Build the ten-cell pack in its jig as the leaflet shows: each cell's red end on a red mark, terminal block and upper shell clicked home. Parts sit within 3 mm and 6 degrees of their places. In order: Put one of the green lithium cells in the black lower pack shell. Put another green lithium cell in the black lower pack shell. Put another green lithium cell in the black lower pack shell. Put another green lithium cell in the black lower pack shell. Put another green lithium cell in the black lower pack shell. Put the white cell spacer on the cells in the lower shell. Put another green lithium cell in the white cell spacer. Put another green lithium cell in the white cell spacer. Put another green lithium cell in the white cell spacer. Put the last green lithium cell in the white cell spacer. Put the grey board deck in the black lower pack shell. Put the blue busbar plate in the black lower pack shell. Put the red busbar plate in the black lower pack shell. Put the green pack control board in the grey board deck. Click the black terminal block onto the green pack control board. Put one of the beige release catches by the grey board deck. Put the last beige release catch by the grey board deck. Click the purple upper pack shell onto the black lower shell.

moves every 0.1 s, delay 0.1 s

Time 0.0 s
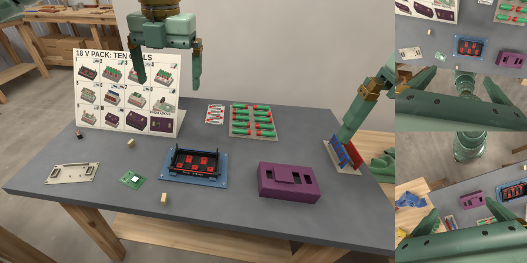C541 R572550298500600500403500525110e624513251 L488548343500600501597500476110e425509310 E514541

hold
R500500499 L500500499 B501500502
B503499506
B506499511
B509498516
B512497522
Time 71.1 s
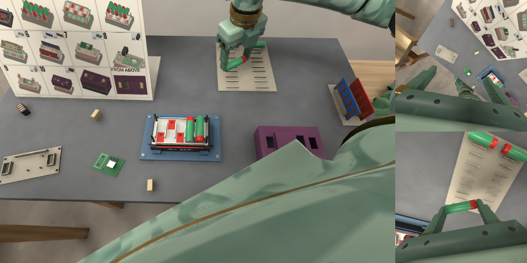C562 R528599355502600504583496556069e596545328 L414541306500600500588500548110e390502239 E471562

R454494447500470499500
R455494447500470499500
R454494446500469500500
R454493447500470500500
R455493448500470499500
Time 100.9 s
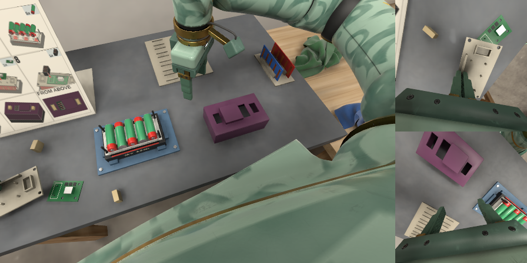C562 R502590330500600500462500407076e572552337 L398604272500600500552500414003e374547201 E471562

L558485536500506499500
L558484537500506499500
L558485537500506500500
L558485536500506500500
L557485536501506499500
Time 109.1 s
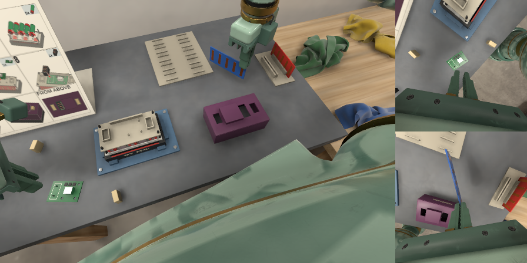C562 R533590346502600500565499576002e601538326 L428590269500600500566500425010e375536220 E471562

R435497475500470500500
R435497475500470500500
R434497474499470500500
R434496474499470500500
R436496475499470500500
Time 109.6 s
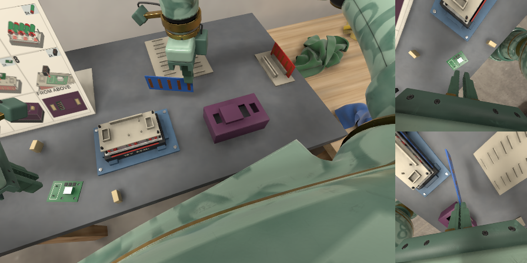C562 R494588330505600500507499600002e567537339 L428590269500600500566500425010e375536220 E471562

R443499478499473500500
R456503483500478501500
R472510489500485501500
R486518495
R494518498499499501500
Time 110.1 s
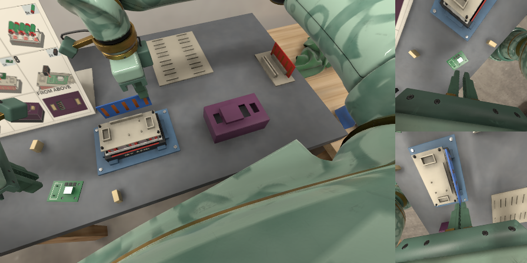C562 R471590321505600502467500594002e539535338 L428590269500600500566500425010e375536220 E471562

R498510500
R499502500
hold
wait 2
R501502497
R502504494
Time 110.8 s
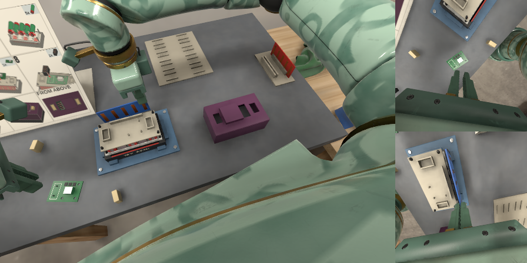C562 R470594321505600501467500595002e537538337 L428590269500600500566500425010e375536220 E471562

R503504493501501501500
R502503494
R501502497
hold
hold
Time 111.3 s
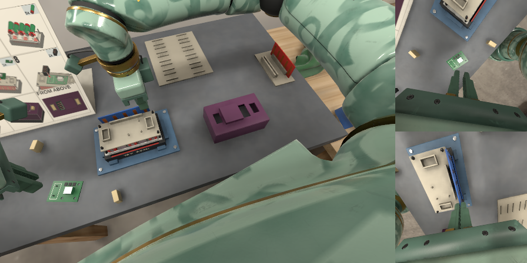C562 R470596318504600502468499595002e537539337 L428590269500600500566500425010e375536220 E471562

hold
R501500499500500499500
hold
R500502500
R500503500
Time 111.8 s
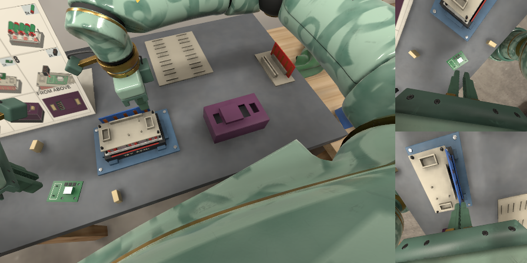C562 R470597318505600502468500595002e537539337 L428590269500600500566500425010e375536220 E471562

R499502499
R498501499
R500503499500500502500e504508500
R502505500499500504500
R502507500499500504500
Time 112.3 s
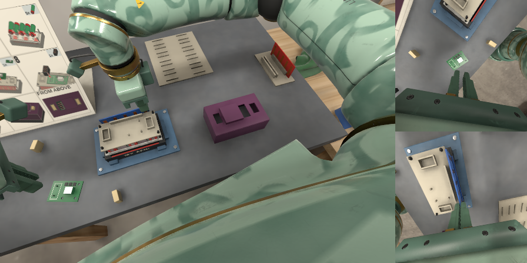C562 R470599318503600502468499595002e537541337 L428590269500600500566500425010e375536220 E471562

R501508500
R500505500
hold
hold
R501500499500500500514 L489499494500495500500
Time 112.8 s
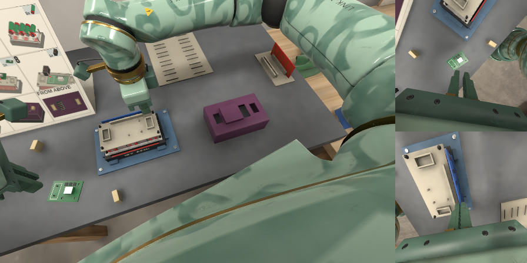C562 R470602318501600501468499595002e540545337 L428590269500600500566500425010e375536220 E471562

R501497499500500500513 L476499486500489500500
R500485499 L465500479500483500500
R503472501500501500500 L459500476500480500500
R515472507500506500500 L464499479500483500500
R529481515500513500500 L474499485500488501500
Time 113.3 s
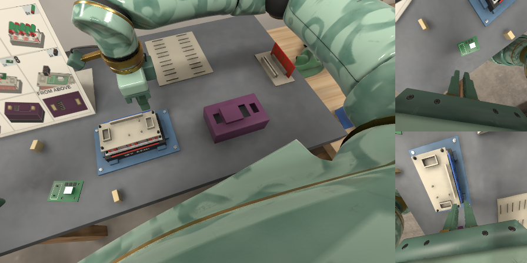C562 R472594319500600501470499595015e540541338 L412590260500600500583500445010e373536201 E471562

R547491524500520500500 L487500493499493501500
R560498531499526500500
R566501533499529499500 L500499500
R566501533500529499500
R565501532500529499500
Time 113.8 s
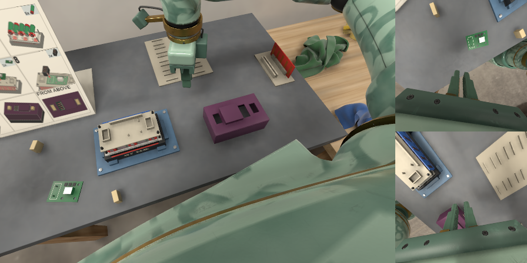C562 R500591334500600500513500599015e568539339 L407590257500600500588500452010e373535193 E471562

R566502533500529499500
R566502533500528499500
R566501533500528500500
R566501534500529500500
R566501534500529499500
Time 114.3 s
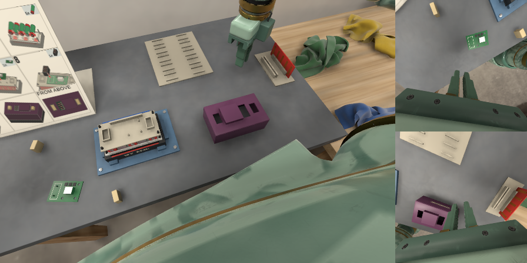C562 R532591350500600500558500581015e601538326 L407590257500600500588500452010e373535193 E471562

R566501534500529499500
R564502533501528499500
R553505527501524499500
R541508520501520499500
R525515513500512499500
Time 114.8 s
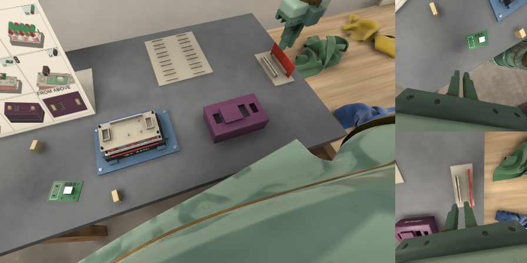C562 R568593369500600500592500538015e615537314 L407590257500600500588500452010e373535193 E471562

R511520506
R504515502
R501506501
R500501500
hold
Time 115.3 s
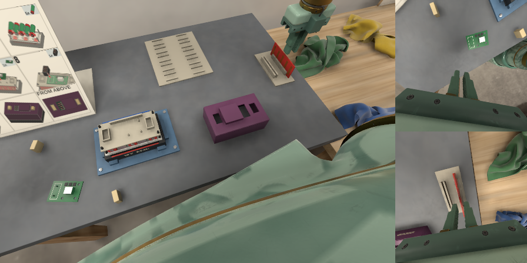C562 R573600371500600499595500532015e615538313 L407590257500600500588500452010e373535193 E471562

hold
R500511500501500500500
R500520500501500501500
R500514500
R500504500
hold
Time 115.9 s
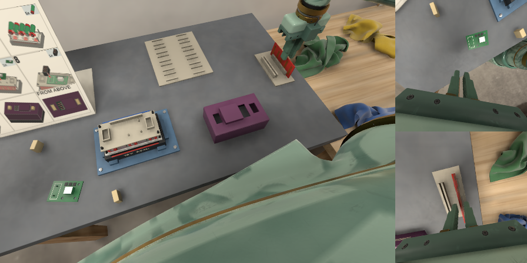C562 R573605371500600500595500532015e615539313 L407590257500600500588500452010e373535193 E471562

hold
R500499499500500500485
hold
hold
hold
R500497500
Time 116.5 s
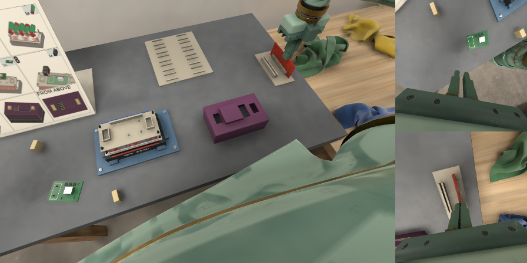C562 R573605371500600500595500532002e615539313 L407590257500600500588500452010e373535193 E471562

R500485500
R499472499
R492468493500497499500
R481471486500492499500
R465481475500485500500
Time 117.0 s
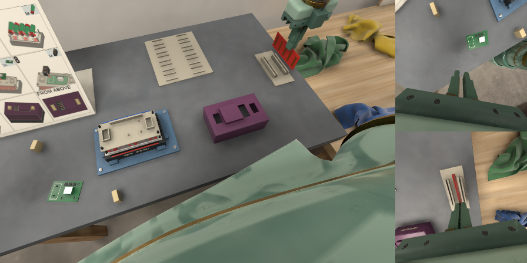C562 R570594369500600501594499535002e616537313 L407590257500600500588500452010e373535193 E471562

R451490465499479500500
R444494459499476499500
R441495457499475499500
R441495457499475500500
R441495457499474500500e465501528
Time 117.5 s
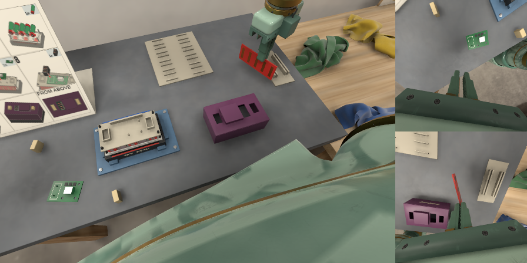C562 R543589349502600501572498570002e610538319 L407590257500600500588500452010e373535193 E471562

R442494457499474500500
R441494456499475500500
R441495456499475500500
R441495457499474500500
R440494457499474500500
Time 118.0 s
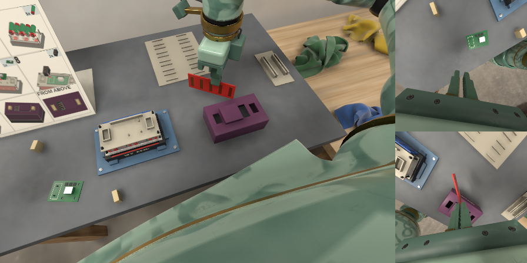C562 R511586326503600502531498595002e584539335 L407590257500600500588500452010e373535193 E471562

R441494457499475500500
R440494456499475500500
R441495457500475500500
R447497461500475500500
R457500468499478500500
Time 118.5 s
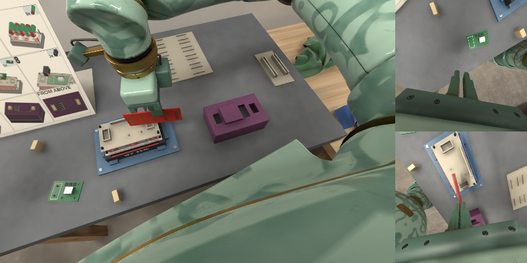C562 R479583303504600503484498599002e543535339 L407590257500600500588500452010e373535193 E471562

R471513479499487501500
R483526488
R493531494e492523496
R498527498e499522498
R500516499
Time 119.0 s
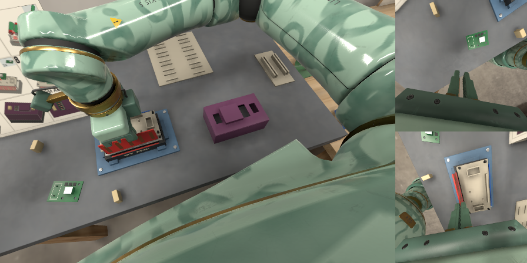C562 R468592295503600503468498595002e526539334 L407590257500600500588500452010e373535193 E471562

R500506500
hold
R500500500
hold
hold
R500499502497500498500
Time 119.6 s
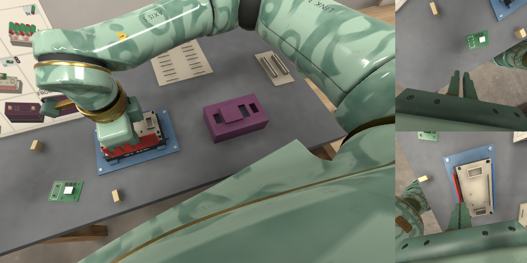C562 R468597295503600503468498595002e527543333 L407590257500600500588500452010e373535193 E471562

R499499504495500497500
R499500504496500498500
R499500502499500499500
hold
hold
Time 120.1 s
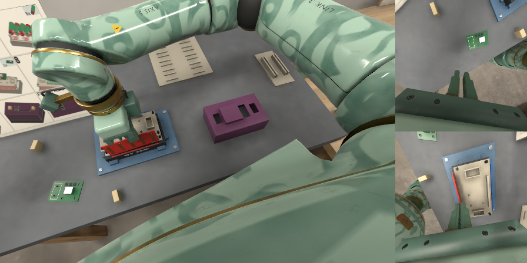C562 R467597296506600498468504595002e527543333 L407590257500600500588500452010e373535193 E471562

hold
R501501499501500501500
R501502499502501502500
R501503499
R500503500
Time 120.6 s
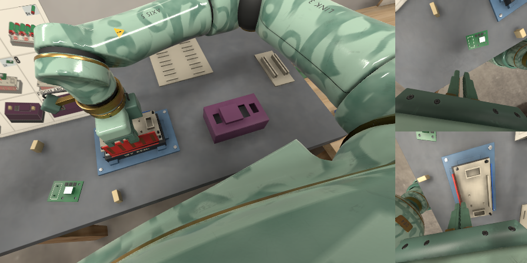C562 R468597296505600499469502595002e527543333 L407590257500600500588500452010e373535193 E471562

R499502500
R498501499
R500502499500500502500
R502504500499500504500
R502508500
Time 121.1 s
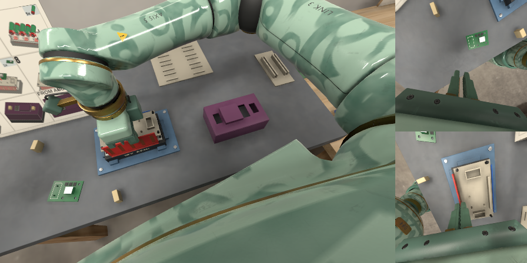C562 R467599296502600499469501595002e527545334 L407590257500600500588500452010e373535193 E471562

R501510500
R501511500
R501511500
L500500501
hold
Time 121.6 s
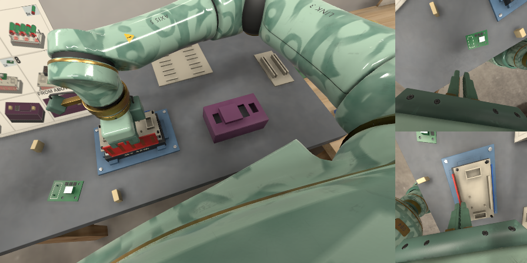C562 R467599297500600499469501595002e529546334 L407590257500600500588500452010e373536193 E471562

R501510500
R501505500
R501500499
R501496500501500498500
R501493500502500496500
R500494499501500497500
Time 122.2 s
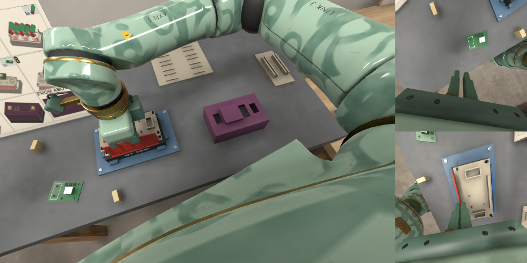C562 R468598296502600499469501595002e529545334 L407590257500600500588500452010e373535193 E471562

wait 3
R500499500
hold
hold
R500501500
R500502500501499500500
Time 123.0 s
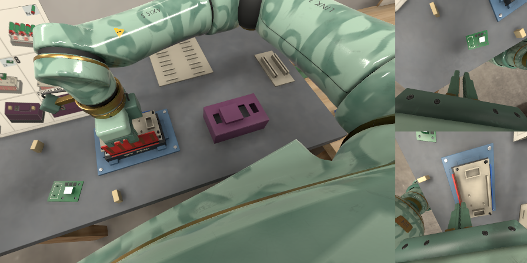C562 R467597296504600500469501595002e527543334 L407590257500600500588500452010e373535193 E471562

R501503500
R500503500
R499502499
R499501499
R500502500499500502500
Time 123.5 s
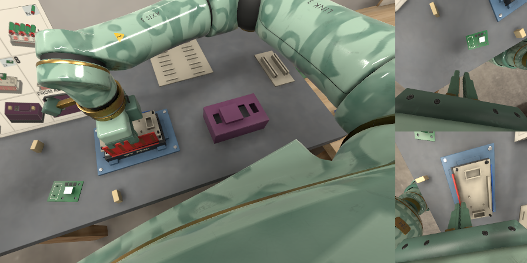C562 R467598296504600501468501595002e526543333 L407590257500600500588500452010e373535193 E471562

R502504500499500504500
R502506500
R501508500
R500506500
hold
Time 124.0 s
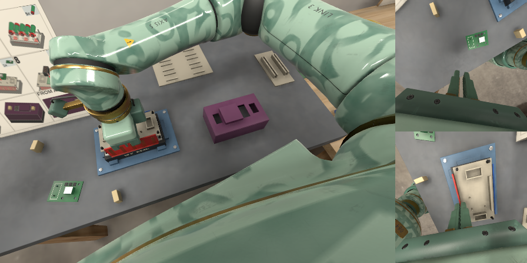C562 R467601296501600500468500595002e529546334 L407590257500600500588500452010e373535193 E471562

hold
hold
R501499499500500501515 L511506506500493500519
R501497499500500501508 L523513513500485500500
R501487501 L535520520500477500500
